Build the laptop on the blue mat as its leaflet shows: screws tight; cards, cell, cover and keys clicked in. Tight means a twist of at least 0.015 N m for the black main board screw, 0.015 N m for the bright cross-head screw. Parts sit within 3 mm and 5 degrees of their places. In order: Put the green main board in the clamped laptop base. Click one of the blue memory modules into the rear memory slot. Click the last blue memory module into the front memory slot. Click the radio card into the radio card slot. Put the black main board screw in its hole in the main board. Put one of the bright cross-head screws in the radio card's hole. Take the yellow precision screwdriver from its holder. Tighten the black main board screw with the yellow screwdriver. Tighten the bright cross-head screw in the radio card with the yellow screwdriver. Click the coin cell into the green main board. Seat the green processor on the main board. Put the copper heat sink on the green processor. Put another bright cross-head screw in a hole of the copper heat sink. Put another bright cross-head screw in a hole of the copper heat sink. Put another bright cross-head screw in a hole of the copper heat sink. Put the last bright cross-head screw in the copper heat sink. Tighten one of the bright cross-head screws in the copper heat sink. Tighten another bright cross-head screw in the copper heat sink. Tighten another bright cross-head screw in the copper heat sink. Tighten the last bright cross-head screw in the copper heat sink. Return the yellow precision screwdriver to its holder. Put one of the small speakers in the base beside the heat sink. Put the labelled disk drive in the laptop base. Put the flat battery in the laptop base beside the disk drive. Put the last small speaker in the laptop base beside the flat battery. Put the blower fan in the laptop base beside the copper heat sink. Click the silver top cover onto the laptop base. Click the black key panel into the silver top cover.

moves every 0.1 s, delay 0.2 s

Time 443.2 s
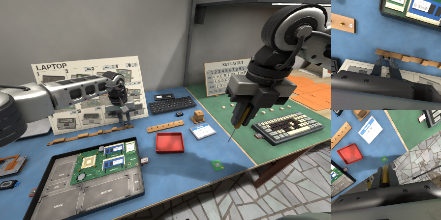C539 R551560312500600500599500490016e616528289 L454601353500600500405500470019e425534288 E483539

L506505479
L505510486
L503512492
L501511494
L501507496
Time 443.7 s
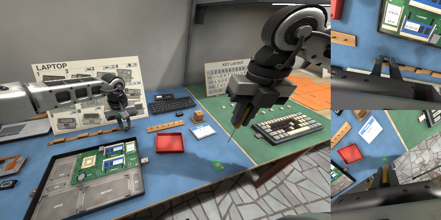C538 R551560312500600500599500490016e616528289 L457602344500600500404500470019e417531286 E483539

L502505496e499499500
L502504496e499498500
L501504496
hold
hold
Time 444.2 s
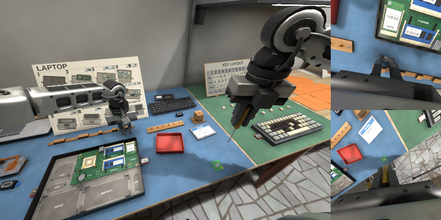C538 R551560312500600500599500490016e616528289 L457606342500600500405500470020e416532285 E483539

hold
L500500500500500500510
L500500500500500500506
hold
hold
hold
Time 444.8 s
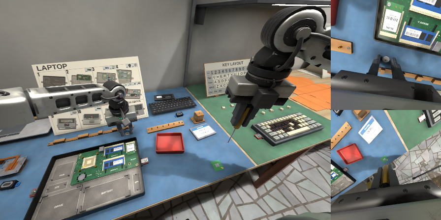C538 R551560312500600500599500490016e616528289 L457606341500600500405500470030e416532285 E483539

hold
L500500500500500500475
hold
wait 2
L500493500
L500481499500499500500
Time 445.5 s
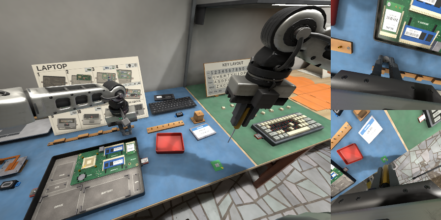C538 R551560312500600500599500490016e616528289 L457606341500600500405500470018e416532285 E483539

L495475490500491500500
L486479475500479500500
L479486463500470500500
L476494457499467500500
L476499454499467500500e465487470
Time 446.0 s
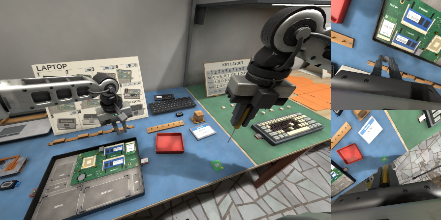C539 R551560312500600500599500490016e616528289 L455598336500600501410501456018e409527282 E483539

L475500453499467500500e467490468
L475500453499466500500e468493465
L475500453499466500500
L477500456499469500500
L479500462499473500500
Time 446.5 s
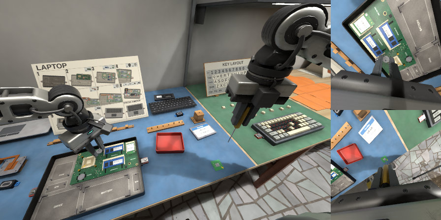C538 R551560312500600500599500490016e616528290 L440595310500600501458501409018e390520265 E483539

L485504472499480500500
L492509484499489500500
L497510493499495500500
hold
hold
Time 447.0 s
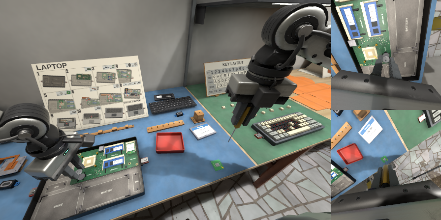C538 R551559312500600500599500490016e616528290 L433596295500600500493500400018e380521250 E483539

hold
L500500501500500497500
L500501501500500493500
L500501500500500490500
L500501500500500490500
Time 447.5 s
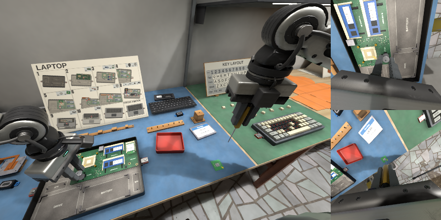C539 R551560312500600500599500490016e615528290 L432598294502600500495500400018e380522249 E483539

L501502500500500491500
L501503501500500492500
L500504501499500494500
L500506500500500496500
L500504499500500498500
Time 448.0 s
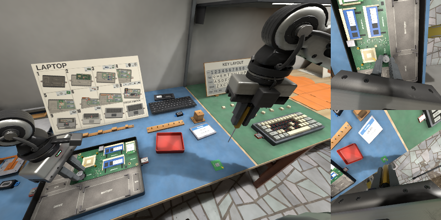C538 R551559312500600500599500490016e616528290 L432599295520598499495500400018e377525242 E483539

hold
hold
L500500501500500500510
L500500500500500500507
hold
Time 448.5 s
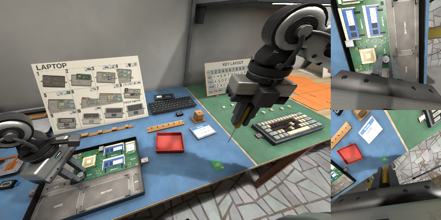C538 R551560312500600500599500490016e616528290 L432600294523597499495500400018e376527241 E483539

hold
hold
L500496500
L500492500
hold
L501498500
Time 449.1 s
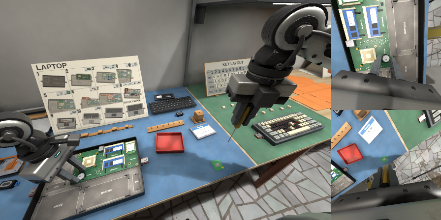C538 R551560312500600500599500490016e616528290 L433599294523597499495500400025e376527241 E483539

hold
hold
L500500500500500500475
hold
hold
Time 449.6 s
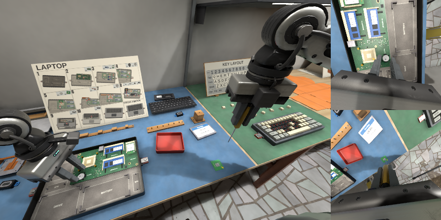C538 R551560312500600500599500490016e616528290 L433598294523597499495500400024e376526241 E483539

hold
hold
L499501500500500504500
L499502500500500508500e504493510
L499503500501500511500
L499505500501500512500
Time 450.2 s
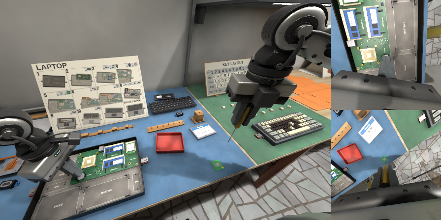C538 R551559312500600500599500490016e616528290 L433599294519598499495500400000e376526242 E483539

L499505500501500511500
L499505500501500508500
L499506500500500505500
L500508499
L500509500
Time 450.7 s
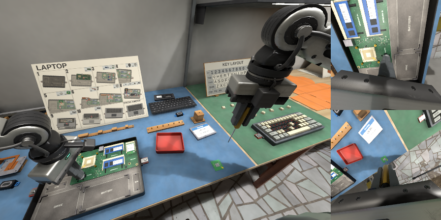C539 R551560312500600500599500490016e616528290 L432601294501600501495501400000e380523249 E483539

L500510500
R500500501 L500510500
L500508500
L500503500
L500496500
L500487500
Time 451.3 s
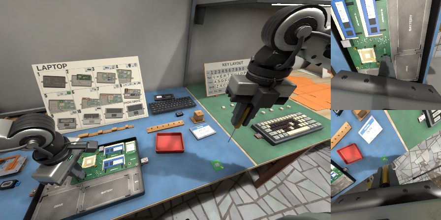C538 R551560312500600500599500490016e615528290 L432602295499600500495500400000e380524251 E483539

L500480500e499489495
L500483500e500491497
L500489500e500495498
L500495500e499498498
L500498500e500497499
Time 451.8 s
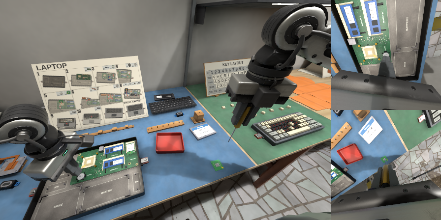C538 R551560312500600500599500490016e616528290 L432596294500600500495500400000e380521249 E483539

hold
hold
B500500499
B503500489
B508500473
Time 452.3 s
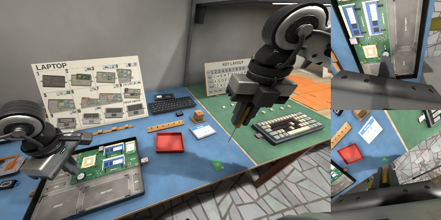C538 R551559312500600500599500490016e616528290 L432594294500600500495500400000e380519248 E483539

B514500455
B518499444
R501500500 L501500501 B520499440
B518499444
L500500500 B514499454
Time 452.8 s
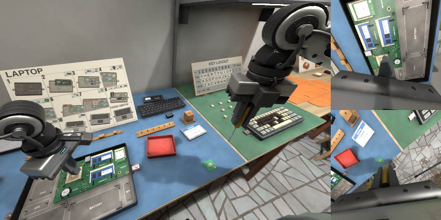C538 R551559312500600500599500490016e616528290 L432594294500600500495500400000e380519249 E483539

B509499471
L499500499 B502500487
R499500500 B492500487
B480501472
B470501454
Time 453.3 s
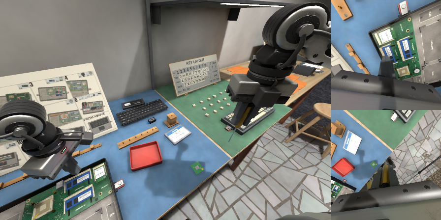C539 R551559312500600500599500490016e616528289 L432594294500600500495500400000e380519249 E483539

B463502442
R501500499 L501500500 B462502440
B465502445
B473501457
L499500500 B484501473
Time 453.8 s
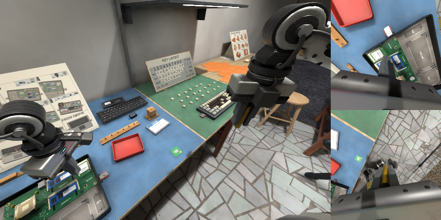C538 R551559312500600500599500490016e616528289 L432594294500600500495500400000e380519249 E483539

R498500501
hold
hold
hold
hold
